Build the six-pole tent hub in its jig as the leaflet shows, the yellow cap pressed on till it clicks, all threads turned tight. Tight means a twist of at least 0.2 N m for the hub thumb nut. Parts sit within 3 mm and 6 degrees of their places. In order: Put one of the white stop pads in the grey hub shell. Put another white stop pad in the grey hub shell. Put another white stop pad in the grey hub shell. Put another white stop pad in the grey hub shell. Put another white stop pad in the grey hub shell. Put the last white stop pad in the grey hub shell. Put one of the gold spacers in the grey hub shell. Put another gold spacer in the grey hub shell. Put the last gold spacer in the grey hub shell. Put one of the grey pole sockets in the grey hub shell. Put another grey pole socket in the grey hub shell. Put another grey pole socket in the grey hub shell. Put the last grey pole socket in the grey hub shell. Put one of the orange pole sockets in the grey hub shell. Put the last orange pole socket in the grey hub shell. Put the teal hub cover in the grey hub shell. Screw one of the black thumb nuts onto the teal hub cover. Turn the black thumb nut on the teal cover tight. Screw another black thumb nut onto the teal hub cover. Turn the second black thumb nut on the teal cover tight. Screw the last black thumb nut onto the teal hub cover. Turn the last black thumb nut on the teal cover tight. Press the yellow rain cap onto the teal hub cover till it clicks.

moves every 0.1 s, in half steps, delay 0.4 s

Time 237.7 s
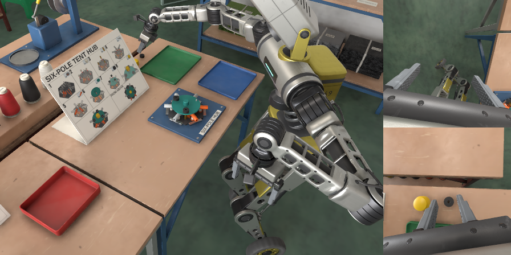C546 R445739621461591511527500596040e535674597 L550692380500600500427500568110e610666355

hold
hold
R500500500
R500498500
R500482500
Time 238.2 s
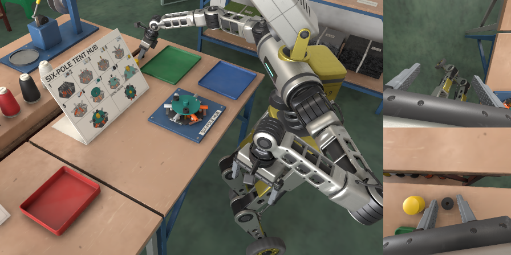C546 R445746621461591511526500597025e534677595 L550692380500600500427500568110e610666355

R500460500
R500434500
R501416496500498500500
R510412485500486500500
R519422469500470500500
R532452446500450500500
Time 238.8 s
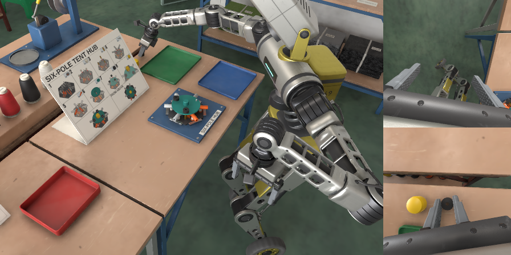C546 R445738620460591511526500597024e536674598 L549692380500600500427500568110e610666355

R543484425498432499500
R548500416498424499500
R550502417498422499500
R552502417498422499500
R553502416498424499500
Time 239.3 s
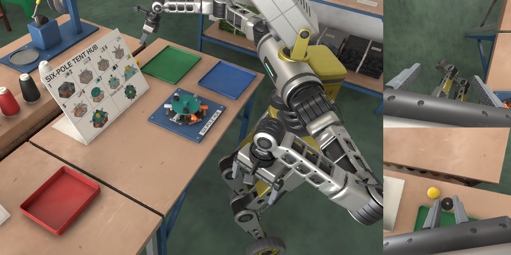C546 R452722609459591497490499600024e546667605 L550692380500600500427500568110e610666355

R555502416501424498500
R554502418501422498500
R555502421498422499500
R555502421498424499500
R557500422498424499500
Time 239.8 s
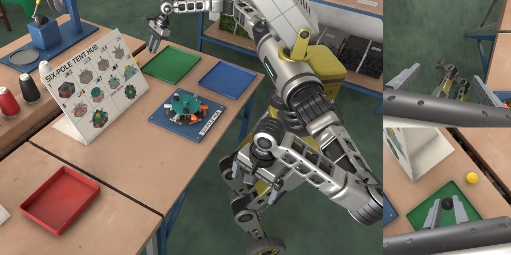C546 R465722589470591472432499573024e554666608 L550692380500600500427500568110e610666355

R556500423498424499500e481502494
R556500425501424498500e475498492
R556500425501424498500e470502488
R557500428500424500500e469510486
R556500430500424500500
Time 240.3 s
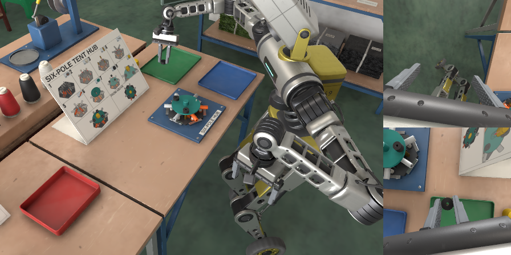C546 R480722567496591459400499509024e552666607 L550692380500600500427500568110e610666355

R554500429500424500500
R554500429499424497500
R553502431501424498500
R553500433500426500500
R552500435500426500500
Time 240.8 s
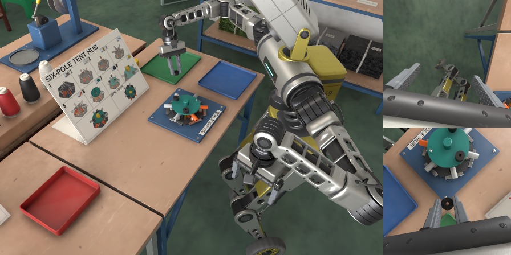C546 R496722548524592467420500440024e543668603 L550691380500600500427500568110e610666355

R549502436500428500500e441508449
R539516445501438498500
R530530458498454499500
R518534477498474499500
R506528491
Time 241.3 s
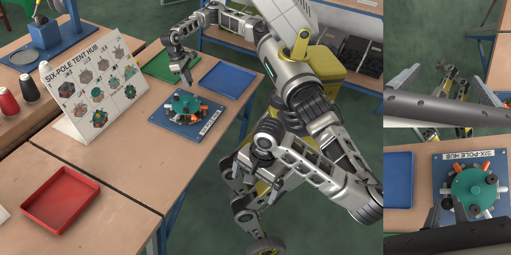C546 R510722529540591492479500402024e528672592 L550692380500600500427500568110e610666355

R501516498
R500506500500500500500
hold
hold
R502504501
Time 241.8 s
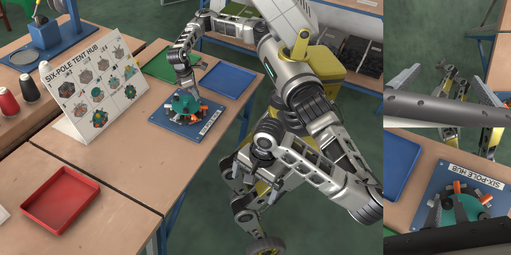C546 R516729521541591503508500400024e523676585 L549692380500600500427500568110e610666355

R502508501500502500500
R502510501
R500510500
hold
hold
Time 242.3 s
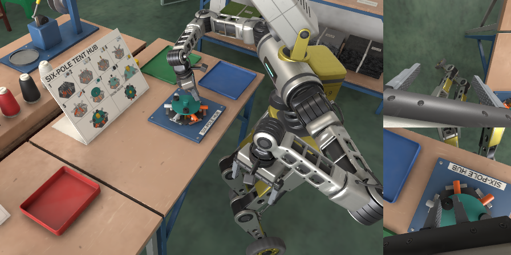C546 R516730521541591503508500400024e523676585 L550692380500600500427500568110e610666355

R498502499500500500512
hold
R500500500
hold
R502496501
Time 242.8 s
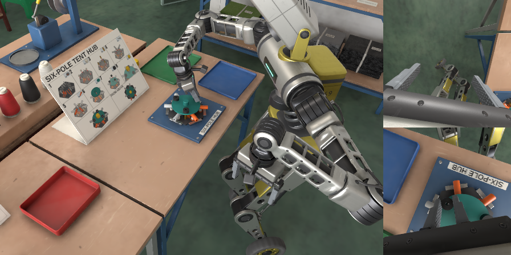C546 R516732521541591503508500400037e523677585 L550692380500600500427500568110e610666355

R500484500
R500472500500498500500
R499472502499488508500
R497478503499476514500
R497488501497468518500
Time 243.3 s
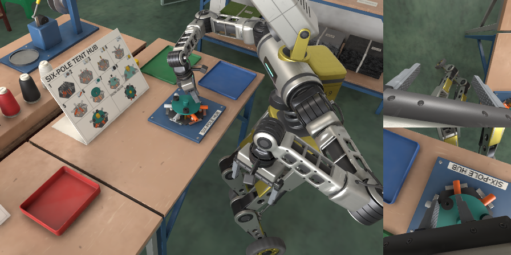C546 R516730521541591503508500400036e523676586 L549692380500600500427500568110e610666355

R497496501494464519500
R497502501494464521500
R497502501492464520500
R498502499490462520500
R498504499490464520500
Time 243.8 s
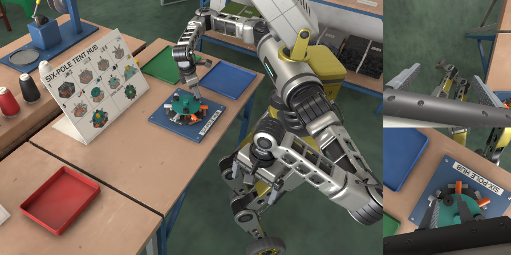C546 R516725522527596508530500405036e523674586 L549692380500600500427500568110e610666355

R499504497489466517500
R498504499488468515500
R498502499491476512500
R499500497495486507500
R501500498497494503500
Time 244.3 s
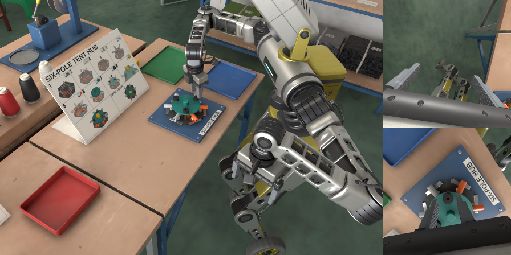C546 R515726522505600504563500422036e526673590 L550692380500600500427500568110e610666355

hold
hold
hold
R500508500
R500516500
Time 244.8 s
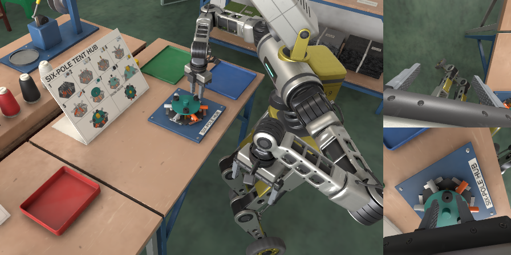C546 R515727521500600500570500429036e529673592 L550692380500600500427500568110e610666355

R500520500
R500520500e500500500
R500518500
R498514499
R500508500
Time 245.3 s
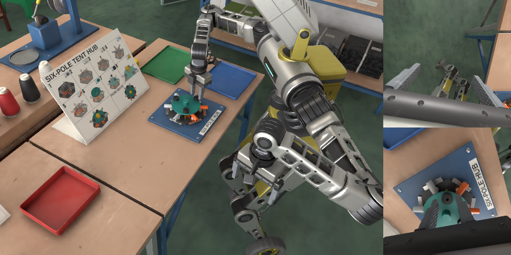C546 R515729521500600500570500429036e529674592 L550692380500600500427500568110e610666355

hold
hold
R500500500501500498464
hold
R500500500500500500500
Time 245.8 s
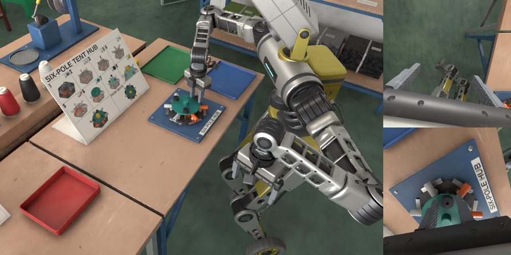C546 R515732521500600500570500429036e529675592 L550692380500600500427500568110e610666355

hold
hold
hold
hold
hold
hold
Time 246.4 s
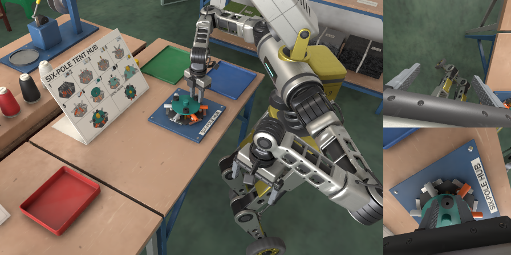C546 R515732521500600500570500429032e529675592 L550692380500600500427500568110e610666355

hold
hold
R500502500
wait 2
R500502500500546500500
R500502500500592500500
R500502500500608500500
R500502500500610500500
R500502500500610500500
R500502500500610500500
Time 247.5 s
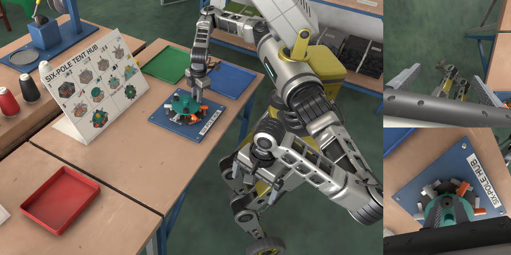C546 R515733521500600500543500410025e529675592 L550692380500600500427500568110e610666355

R500502500500610500500e502502501
R500502500500610500500
R498502499500610500500
R498502499500610500500
R498502499500610500500
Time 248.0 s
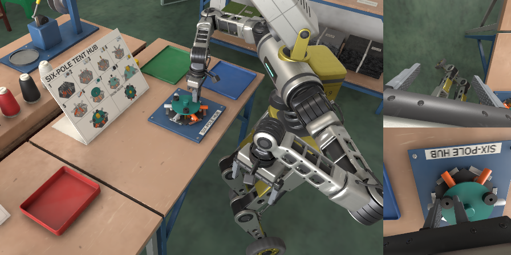C546 R515733521500600500445500417025e530677592 L550691380500600500427500568110e610666355

R500502500500610500500
R500502500500610500500
R498502499500610500500e498500499
R498502499500610500500
R498502499500610500500
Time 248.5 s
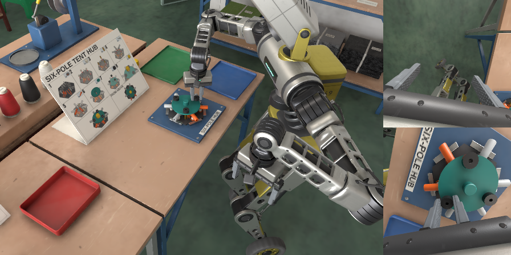C546 R515733521500600499400500505025e531679592 L550692380500600500427500568110e610666355

R498502499500608500500
R500502500500608500500
R500502500500610500500
R500502500500610500500
R500502500500610500500
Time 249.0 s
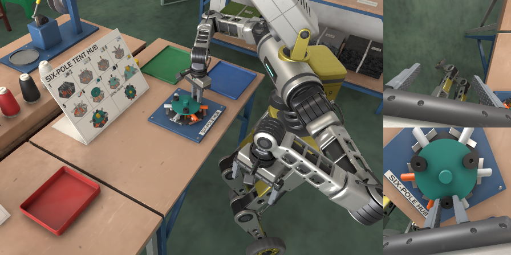C546 R515733521500600500463500593025e531681592 L550691380500600500427500568110e610666355

R500502500500610500500
R500502500500608500500e501504498
R500502500500608500500
R500502500500610500500
R500502500500594500510
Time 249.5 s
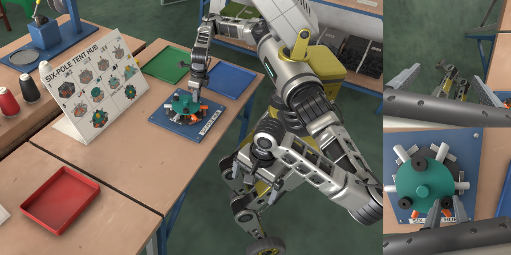C546 R515733521499600500553500585025e531684591 L550692380500600500427500568110e610666355

R500502500500514500509
R500500500500430500500
R498498499500390500500
R500500500500382500500
R500500500500382500500e496482505
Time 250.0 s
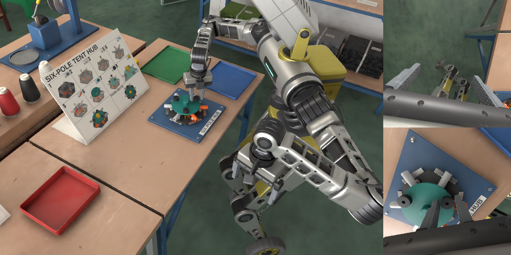C546 R515733521500600501596500528034e532685591 L550692380500600500427500568110e610666355

R500500500500382500500
R500500500500382500500
R500500500500382500500
R500500500500382500500
R500500500500382500500
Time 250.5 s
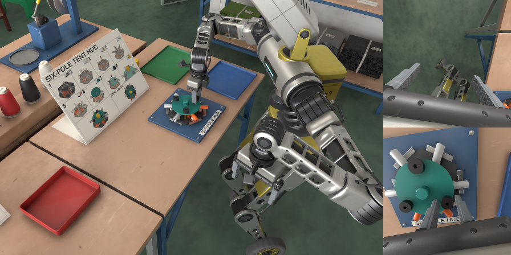C546 R515733521499600500520500598034e531682591 L550692380500600500427500568110e610666355

R500500500500382500500
R500500500500382500500
R500500500500382500500
R500500500500382500500
R500500500500382500500e496488499
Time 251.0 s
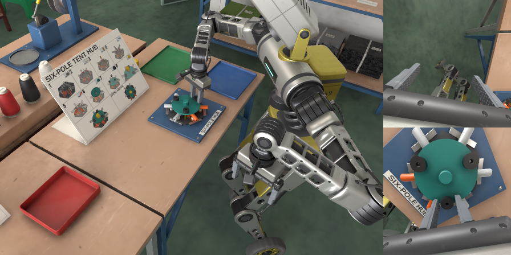C546 R515733521499600500415500552034e531680592 L549692380500600500427500568110e610666355

R500500500500382500500
R500500500500382500500
R500500500500382500500
R500500500500382500500
R500500500501382498500
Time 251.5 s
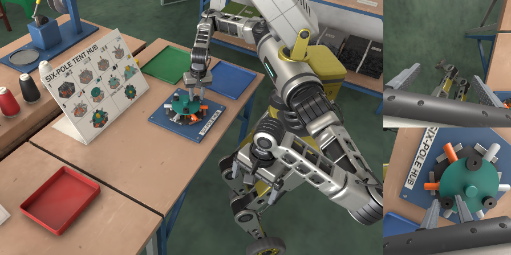C546 R515733521500600500410500456034e530678592 L550692380500600500427500568110e610666355

R500500500500382500500e495488496
R500500500500382500500
R499498502500382500500
R500500500500382500500
R500500500500382500500
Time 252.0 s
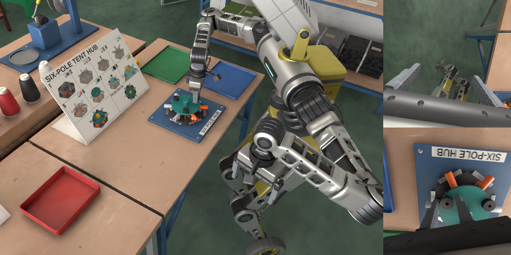C546 R515733521500600500500500400034e529676592 L549691380500600500427500568110e610666355

R500500500500390500500
R500500500500432500500
R500500500500476500500
hold
hold
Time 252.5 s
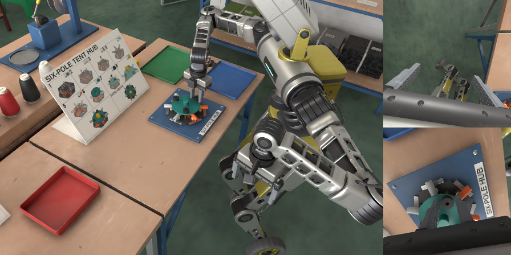C546 R515733521501600500589500454034e529675592 L550692380500600500427500568110e610666355

R500500500500550500466
R500500500500600500500e500500500
R500500500500618500500
R500500500500618500500
R500502500500618500500
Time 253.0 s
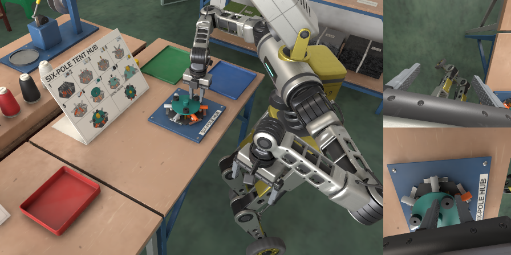C546 R515733521501600500587500451034e529675592 L550692380500600500427500568110e610666355

R500500500500618500500
R500500500500618500500
R500500500500618500500
R500500500500618500500e501502498
R500500500500618500500
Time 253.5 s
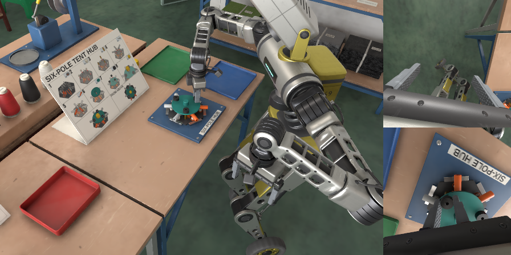C546 R515733521500600500494500400025e530677592 L549691380500600500427500568110e610666355

R500500500500618500500
R500500500500618500500
R500500500500618500500
R498500499500618500500
R498500499500618500500e500502500
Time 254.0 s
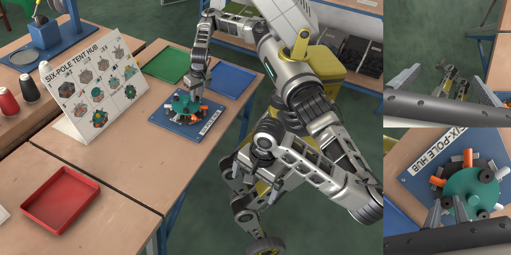C546 R515733521500600500408500461025e530678592 L550692380500600500427500568110e610666355

R498500499500618500500
R498500499500618500500
R498500499500620500500
R498500499500620500500
R498500499500618500500
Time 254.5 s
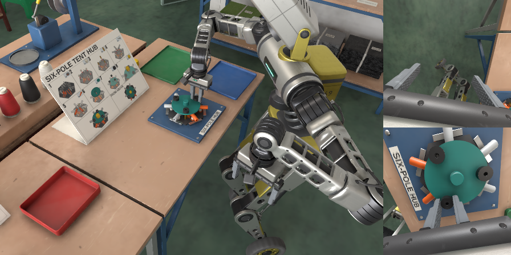C546 R515733521500600500424500566025e531680592 L550691380500600500427500568110e610666355

R498500499500618500500
R498500499500618500500e500504500
R498500499500618500500
R498500499500618500500
R500500500500618500500
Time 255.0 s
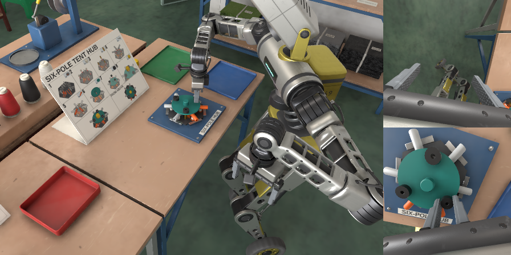C546 R515733521500600500526500597025e531683591 L550692380500600500427500568110e610666355

R500500500500602500510
R500500500500520500500
R500500500500432500500
R500500500500390500500
R500502500500382500500e497486503
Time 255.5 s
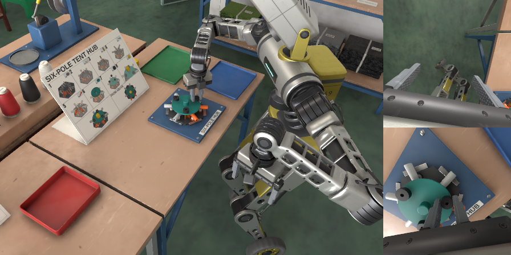C546 R515733521500600500597500524035e532686591 L549692380500600500427500568110e610666355

R500500500500382500500
R500500500500382500500
R500500500500382500500
R500500500500382500500
R500500500500382500500
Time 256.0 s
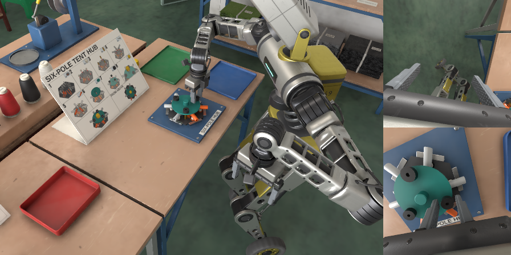C546 R515733521500600500532500595035e531683591 L549692380500600500427500568110e610666355

R500500500500382500500e497484503
R500500500500382500500
R500500500500382500500
R500500500498382499500
R500498500498382499500
